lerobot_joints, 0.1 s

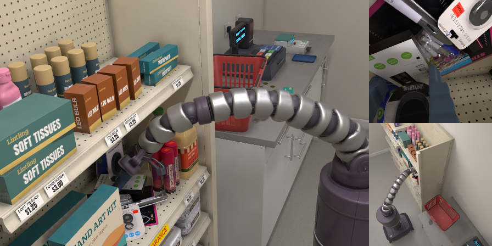R joints -30 20 -1 9 -13 16 29, 788 382 69, 57 14 -81, -16 98 6, 87. Torso joints 142. Camera -29 1422 987, 40 -79 -46, -90 -43 -6
{"j1.pos": -29.6, "j2.pos": 20.5, "j3.pos": -0.8, "j4.pos": 9.3, "j5.pos": -12.5, "j6.pos": 15.7, "j7.pos": 28.6, "grip.pos": 75, "t1.pos": 141.8}

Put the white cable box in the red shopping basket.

{"j1.pos": -30.2, "j2.pos": 19.8, "j3.pos": -0.8, "j4.pos": 10.4, "j5.pos": -12.8, "j6.pos": 14.6, "j7.pos": 33.7, "grip.pos": 68, "t1.pos": 141.8}
